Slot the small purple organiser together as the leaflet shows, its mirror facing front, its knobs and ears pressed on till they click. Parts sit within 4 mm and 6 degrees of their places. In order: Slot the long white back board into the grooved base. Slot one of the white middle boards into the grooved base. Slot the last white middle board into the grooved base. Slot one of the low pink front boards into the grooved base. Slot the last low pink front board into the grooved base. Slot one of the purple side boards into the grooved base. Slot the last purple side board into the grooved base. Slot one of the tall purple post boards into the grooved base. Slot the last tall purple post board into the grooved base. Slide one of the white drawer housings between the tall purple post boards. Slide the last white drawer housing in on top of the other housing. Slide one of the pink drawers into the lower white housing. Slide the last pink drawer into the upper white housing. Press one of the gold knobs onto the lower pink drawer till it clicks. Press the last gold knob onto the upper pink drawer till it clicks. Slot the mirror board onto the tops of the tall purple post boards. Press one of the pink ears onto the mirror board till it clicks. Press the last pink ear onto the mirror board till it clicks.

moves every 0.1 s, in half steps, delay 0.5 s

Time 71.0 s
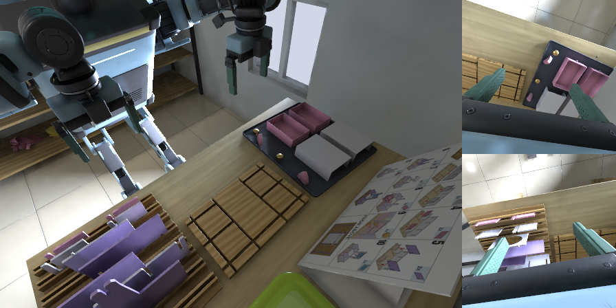C548 R433586337500600500571500571110e370544296 L508583389500600500571500571110e519541465

hold
B503502499
B510508497
B519516495
B527523493
B533528491
B537531490
B538532490
B536530490
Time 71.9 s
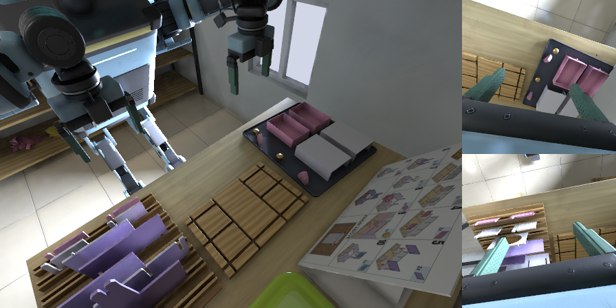C548 R436586336500600500571500570110e374544295 L512583387501600499571500570110e525541463

B530525491
B523519493
B514512496
hold
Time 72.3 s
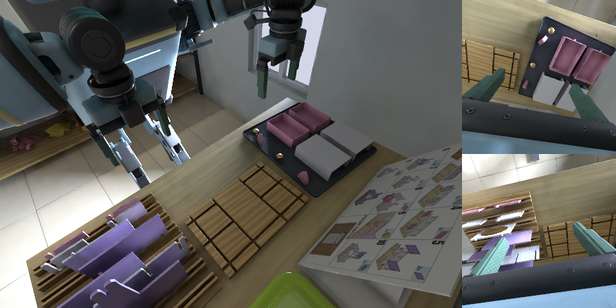C548 R454586333500600500573500568110e390544294 L532583382500600500573500568110e545541457

hold
hold
hold
hold
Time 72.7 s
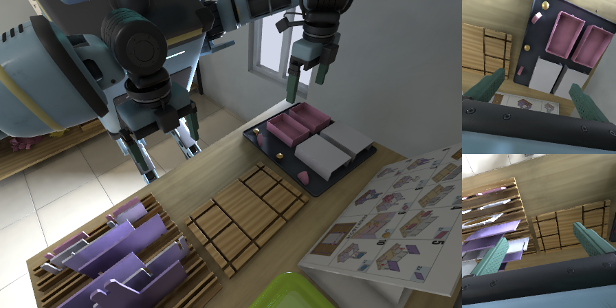C548 R466586330499600500575501566110e401544293 L545583377500600500574500567110e560541452

hold
hold
R499502498500502500460 L501500502
R497508487500514500460 L513502507500504500500
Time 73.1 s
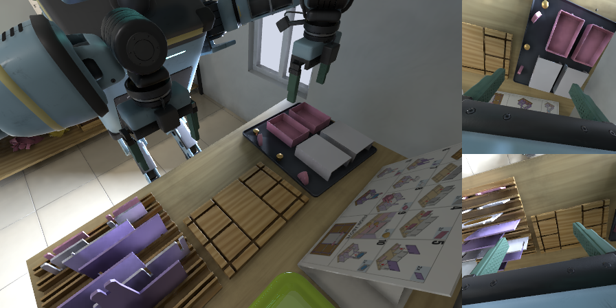C548 R465586330500600500575500566110e400544293 L544583377500600499574500567110e559541452

R495516471500530500460 L529504515500506500500
R491528452500548500460 L544506524500510500500
R487536437500564500460 L551508531500512500500
R487540430500572500461e458520492 L544508524500510500500
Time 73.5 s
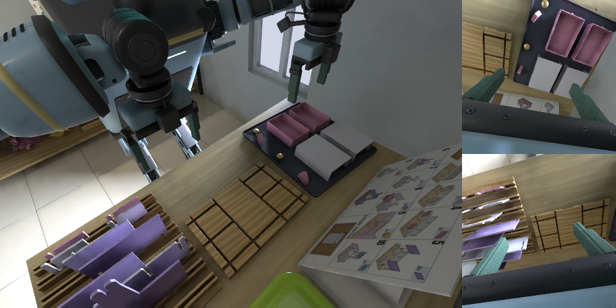C548 R466586330500600500575500566105e400544293 L544583377500600499574500567110e560541453

R487542430500574500500e461514495 L531504517500506500500
R485542428500574500500 L514502509500504500500
R485540428500574500500
R487540430500574500500 L500500500
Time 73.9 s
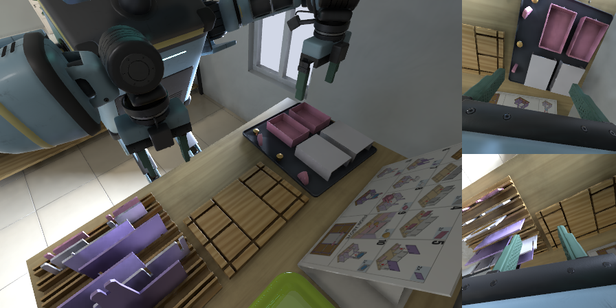C548 R464592321500600500593500537047e394547291 L553584382500600499579500561110e561544458

R487542430498572501500
R488540431497570500500
R488536438499564498500e483510501
R489528453500548500500
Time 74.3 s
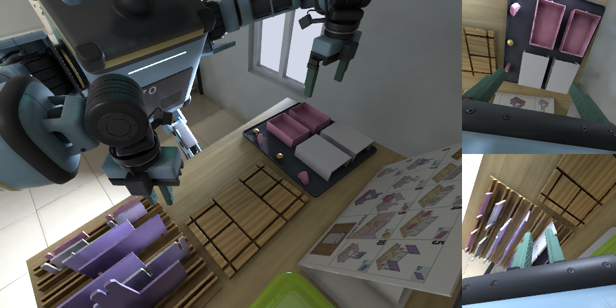C548 R461600305500600501598500482022e386552290 L557585385500600499581501559110e561546461

R494516469500530500500
R496508485498516501500
R499502496
hold
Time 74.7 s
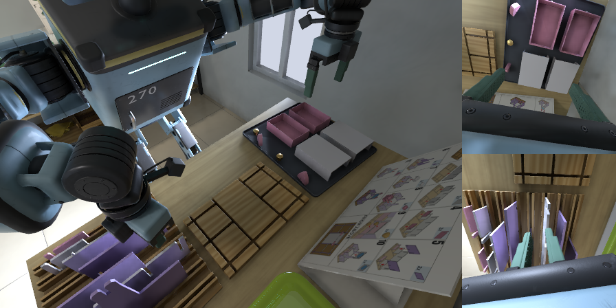C548 R458609291500600500577500436022e382555289 L557585385500600499581501559110e561546461

hold
R500520503
R498540504500498497500
R500548503
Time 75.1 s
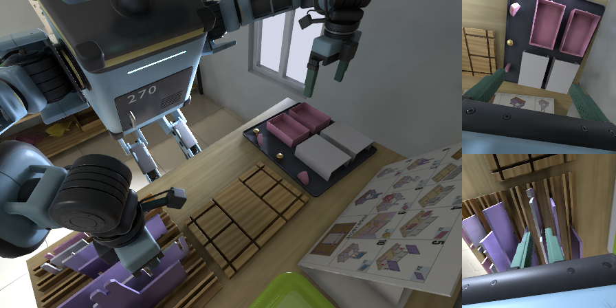C548 R457611287499600500566501425022e381556289 L557585385500600499581500559110e561546461

R498542501
R500524500
hold
R500500500
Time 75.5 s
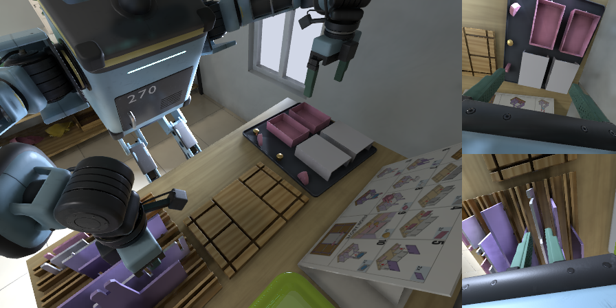C548 R457616287500600500567500425022e381558289 L557585385500600499581501559110e561546461

hold
R500500500500500500478
hold
hold
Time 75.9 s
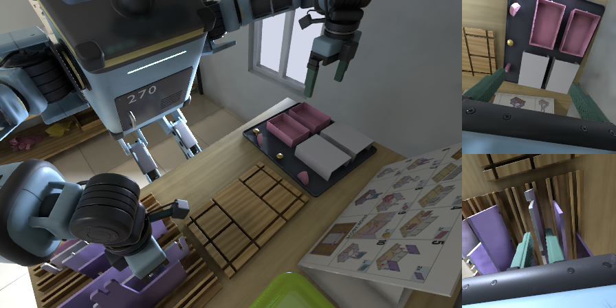C548 R457621287500600500567500426022e381561289 L557585385500600499581500559110e561546461

hold
hold
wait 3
R500476500
R504450502
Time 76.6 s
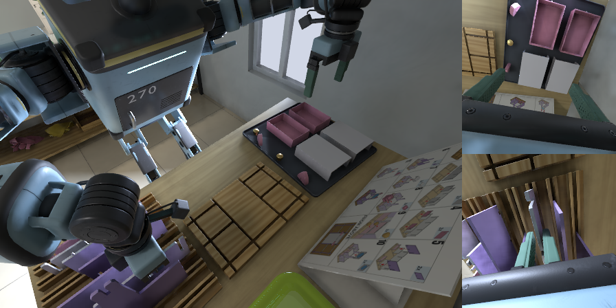C548 R457621287500600500567500426005e380561289 L557585385500600499581500559110e561546461

R519432515
R538430534e540462502 Le500500500
R561442554e566462505
R581456569e587468509
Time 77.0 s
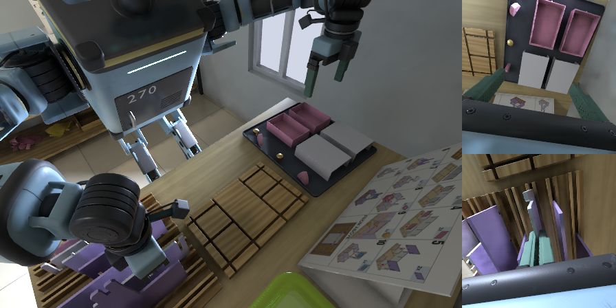C548 R457620287500600500567500426004e380560289 L557585384500600499581500559110e561546461

R593464575
R597462572
R601462566
R603464560
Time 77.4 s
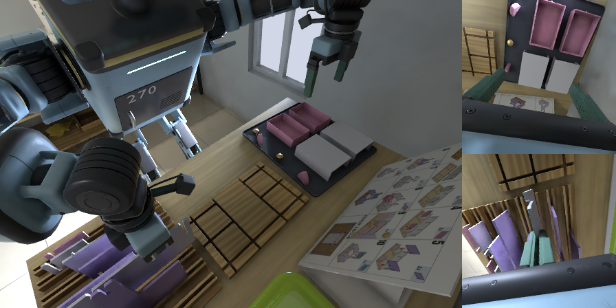C548 R465606294500600500567500426004e388553290 L557585385500600499581500559110e561546461

R608464553
R612464545
R612464538
R609466530
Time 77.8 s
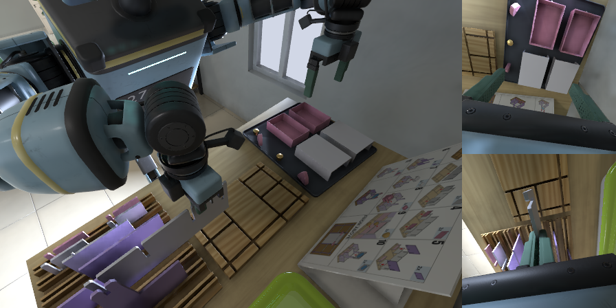C548 R485598309500600500567500426004e411548294 L557585385500600499581500559110e561546461

R598482523
R587502519
R563538513
R536576508
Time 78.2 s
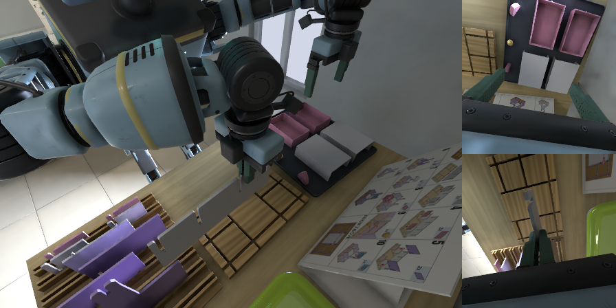C548 R509590319500600500567500426004e435545307 L557585385500600499581500559110e561546461

R516602501
R506608498
R500588497
R498562501e501526494
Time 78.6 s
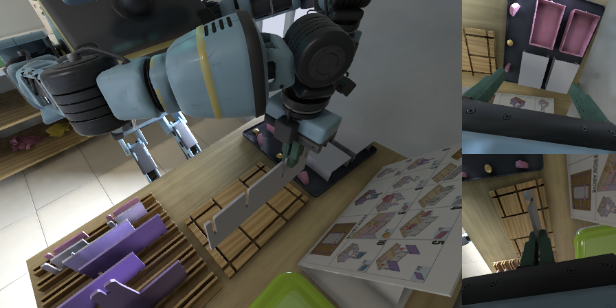C548 R528590324500600500567500426004e452547324 L557585385500600499581500559110e561546461

R497534500e500508497
Re502502499 L500500500
R500502500
hold
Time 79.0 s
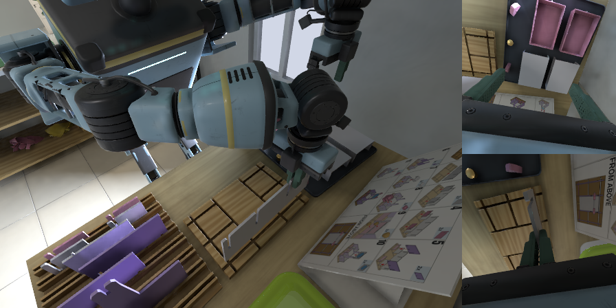C548 R530611324500600500567500426004e453558323 L557585384500600499581500559110e561546461

hold
R499502498
R498506497501502502500
R498510497
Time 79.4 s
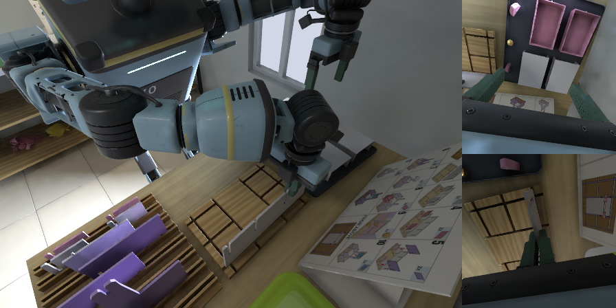C548 R530616324500600500567499426004e453559323 L557585385500600499581500559110e561546461

R500510500
R500510500
R500510500
R500514500
R500498500502500499500
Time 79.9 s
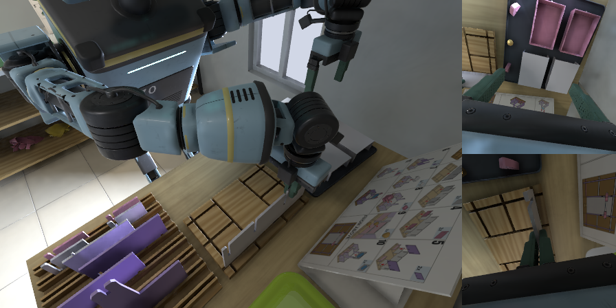C548 R530617324500600500566500425004e453560323 L557585384500600499581500559110e561546461

hold
hold
hold
hold
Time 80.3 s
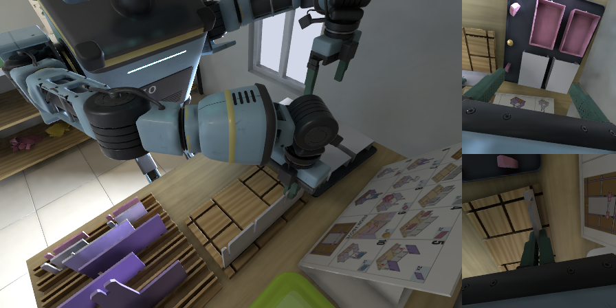C548 R530619324499600499566500425004e454561324 L557585385500600499581501559110e561546461

hold
hold
R500500500
R500502500
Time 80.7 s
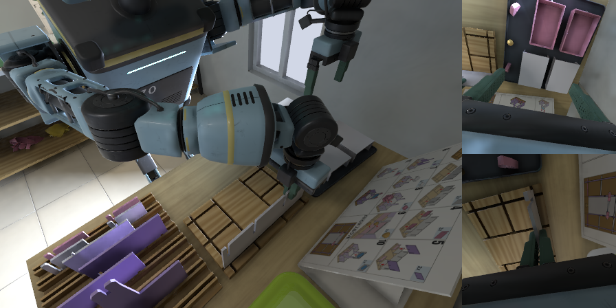C548 R530618324500600500566500425004e453560323 L557585385500600499581500559110e561546461

R498502501
R497500502
R498500501
R500502500
R500506500
R500512500
R500514500502500499500
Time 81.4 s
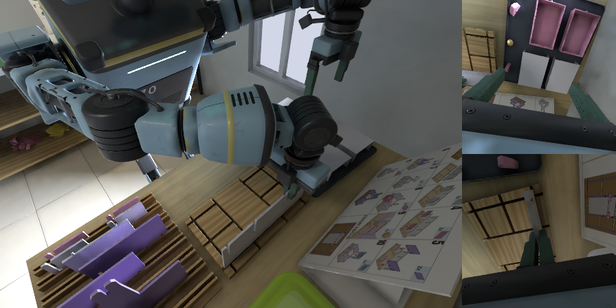C548 R530618324500600500566500425004e453560322 L557585384500600499581500559110e561546461

hold
R500510500
hold
hold
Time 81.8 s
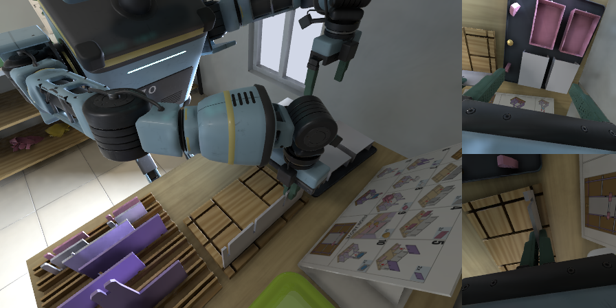C548 R530619324499600499566500425004e454561323 L557585385500600499581500559110e561546461

R500500500500500500500
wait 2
R500500500
hold
R500500500500500500510
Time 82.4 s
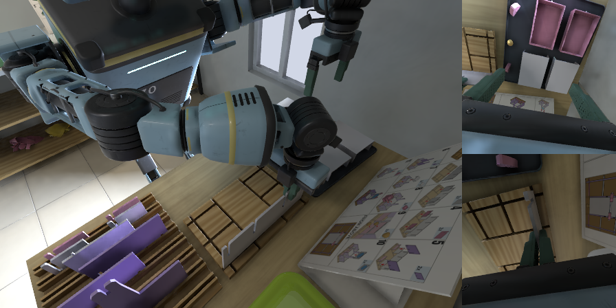C548 R530619324499600499566500425004e454561323 L557585385500600499581500559110e561546461

R500500500500500500508
hold
hold
hold
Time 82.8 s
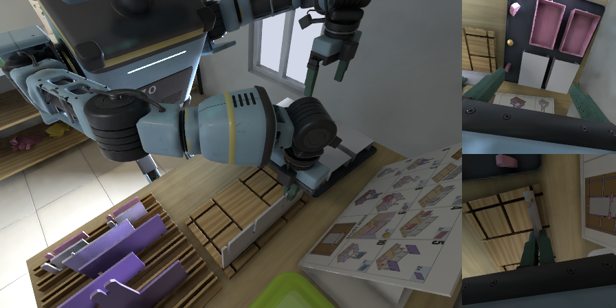C548 R530619324499600499566500425004e453561323 L557585385500600499581500559110e561546461

hold
hold
R500480500502500499510
R493458498
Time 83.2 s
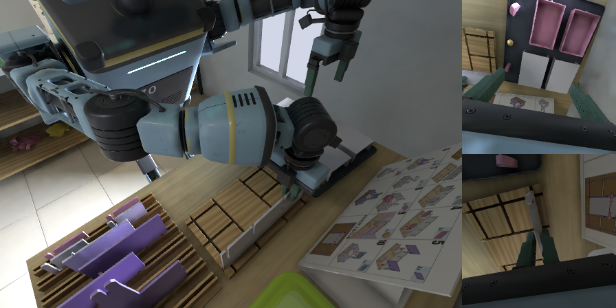C548 R530619324499600499566500425012e453561323 L557585385500600499581500559110e561546461

R471450492502500499500
R445458487
R417474477
R397492473
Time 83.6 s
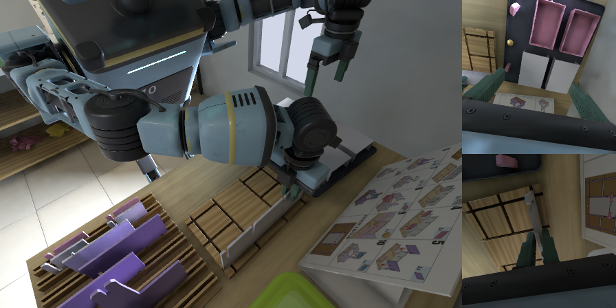C548 R530618324499600499566500425013e453560323 L557585385500600499581500559110e561546461

R381502470
R375502467
R373502469
R370502468e378494449
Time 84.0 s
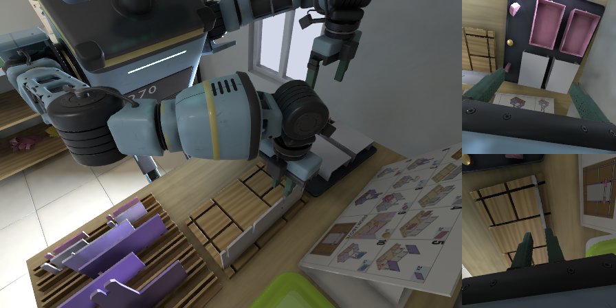C548 R519609321500600500566500425022e443554312 L557585385500600499581501559110e561546461

R372502467e377492463
R372502467
R373504469
R373502469
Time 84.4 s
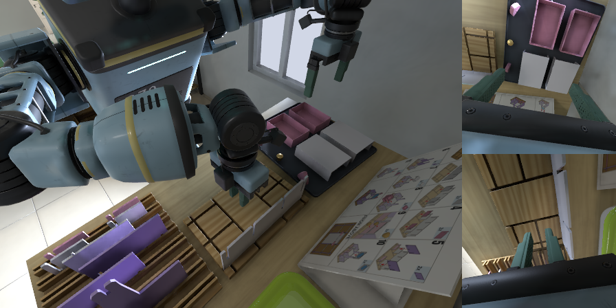C548 R493610315501600500566499425022e418553296 L557585384500600499581501559110e561546461

R373504469
R372502467e364514516
R371502465e363514529
R372502467e366516542
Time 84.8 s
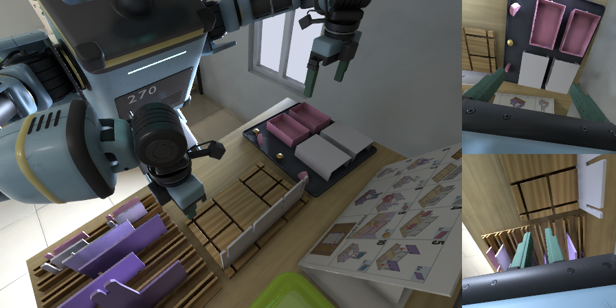C548 R465610308501600500566500425022e391553290 L557585385500600499581501559110e561546461

R372504467
R373504469
R388510472498500501500
R411520479
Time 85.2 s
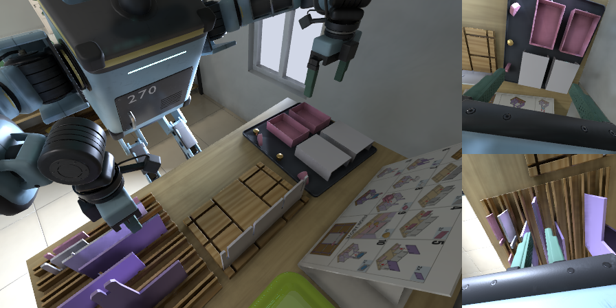C548 R438611302501600500566500425022e361557293 L557585385500600499581501559110e561545461

R445532487
R477538493
R495530496
R499512498
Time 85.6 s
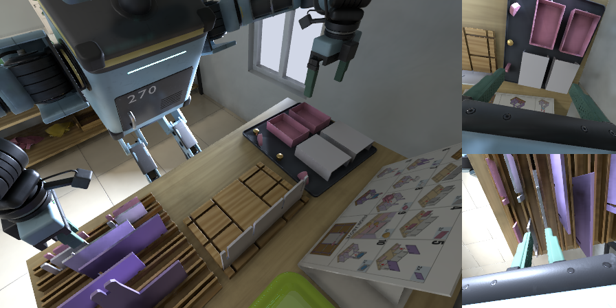C548 R412612295501600500566500425022e335562306 L557585385500600499581501559110e561546461

hold
hold
R501520502
R501542502501500502500
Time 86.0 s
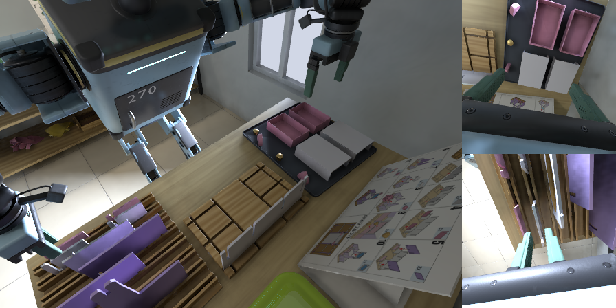C548 R404619294500600500566500425022e329565311 L557585385500600499581501559110e561546461

R500550503
R500544503
R500524500
R500508500
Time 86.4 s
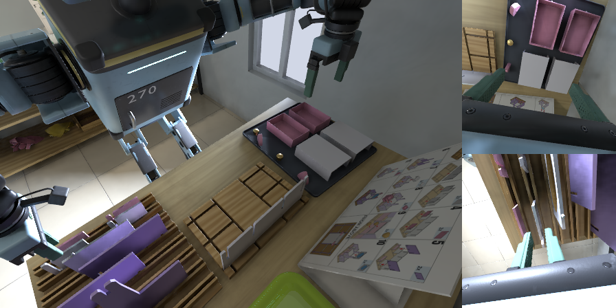C548 R404620294500600500566500425022e329565311 L557585385500600499581500559110e561546461

hold
hold
R500500500500500500478
hold
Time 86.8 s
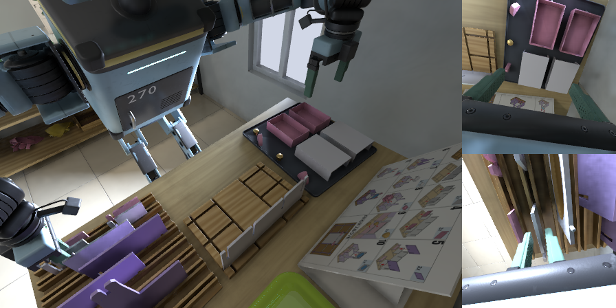C548 R404629294499600501566501425022e330566310 L557585384500600499581500559110e561546461

hold
hold
hold
hold
R500474500
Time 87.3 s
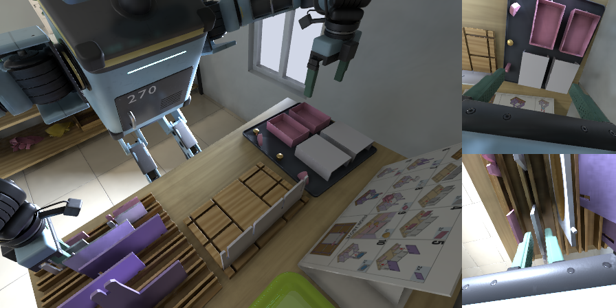C548 R404629294499600501566501425007e330566310 L557585385500600499581500559110e561546461

R500446500
R501414502500502500500
R505398506500506500500
R519410521500518500500
R535438539501532502500
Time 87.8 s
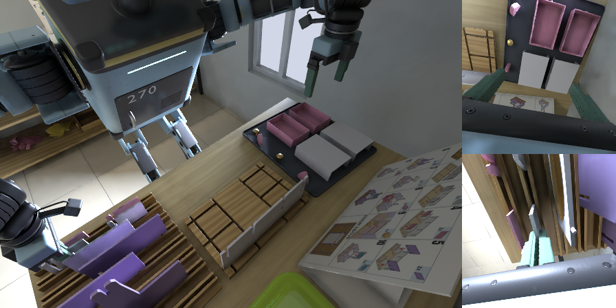C548 R404627294500600501566501425004e330566310 L557585384500600499581500559110e561546461

R550472560501548502500e545476466 Le500502500
R564498574500560500500
R569510581500564497500
R567514582502566499500
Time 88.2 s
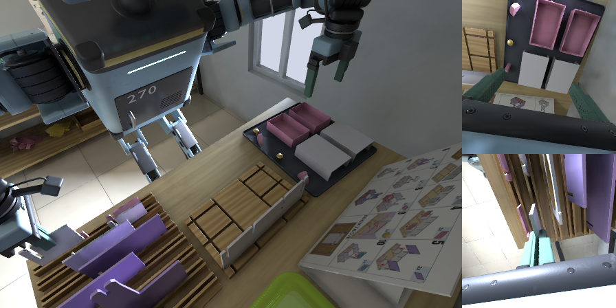C548 R406608296500600500561500421004e331563309 L557585385500600499581500559110e561546461

R568514579502566499500e588472458
R571514577502568499500
R575512571502568499500
R578514566502568499500
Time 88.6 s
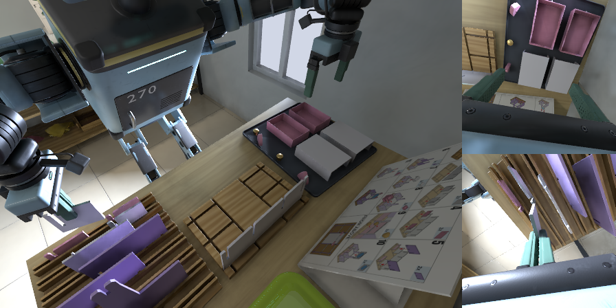C548 R418606311500600500525500403004e343558301 L557585385500600499581500559110e561546461

R580514559502570499500
R584514554502570499500e621480493
R586512547500570500500e621482503
R589512541500568500500e612484512
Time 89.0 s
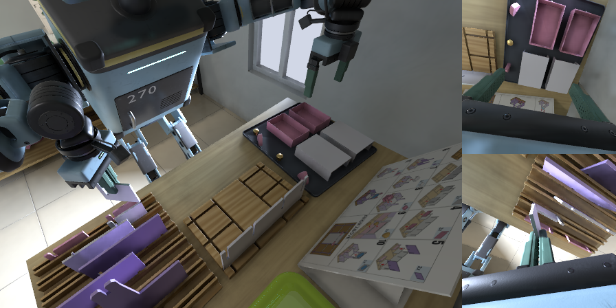C548 R433608327500600500476500403004e365553292 L557585385500600499581500559110e561546461

R593514532499570498500e607494519
R594514524499570498500e594498521
R596514520502568499500e587504525
R597514514500568500500e583502530
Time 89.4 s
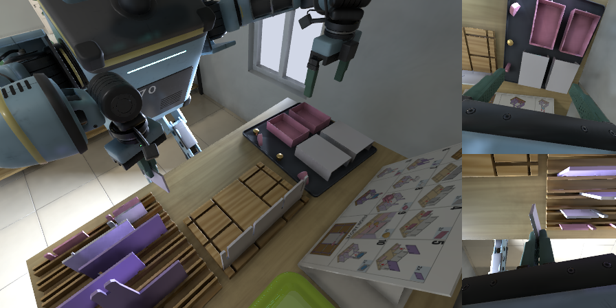C548 R451611338500600500431500427004e392549290 L557585384500600499581500559110e561546461

R600514506500568500500
R603512500499568498500
R604512494499566498500
R604514488499566498500
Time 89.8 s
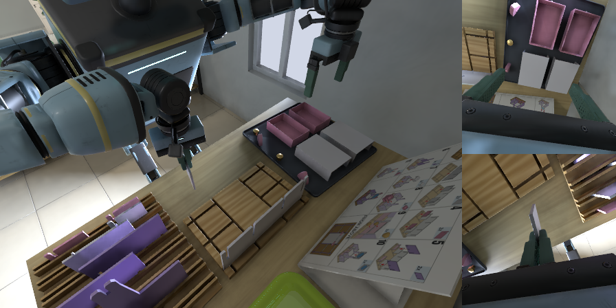C548 R472614344500600500404500471004e414548295 L557585385500600499581500559110e561546461

R603514487500566500500
R602512488500564500500
R593512490499560498500
R577512489499550498500
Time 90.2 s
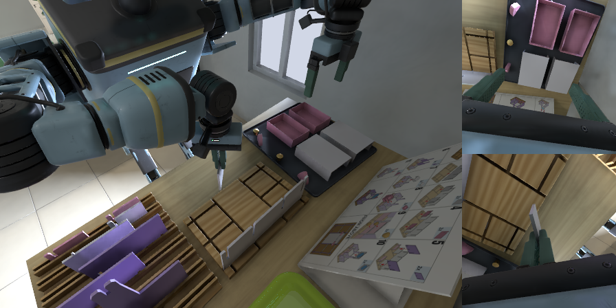C548 R494617345500600500402500520004e431550303 L557585385500600499581500559110e561546461

R551516491499534498500
R528520494499518498500
R511514494
hold
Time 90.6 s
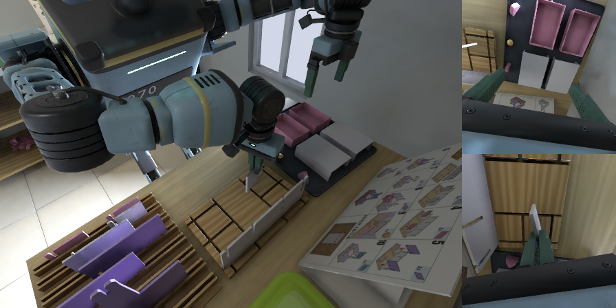C548 R515620343499600500422499563004e445554315 L557585385500600499581500559110e561546461

hold
hold
R500500500
R501504502
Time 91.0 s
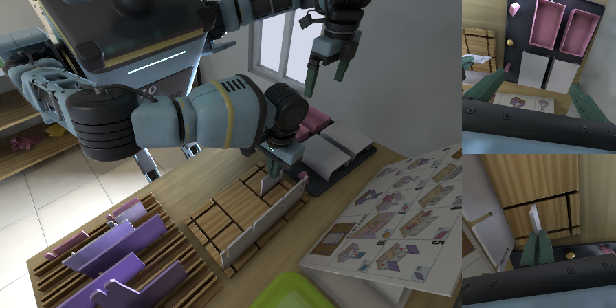C548 R523623341500600499434501575004e450557320 L557585384500600499581500559110e561546461

R503508500
R503510500
R500510500
R500512500502500499500
R499512498
R499512498
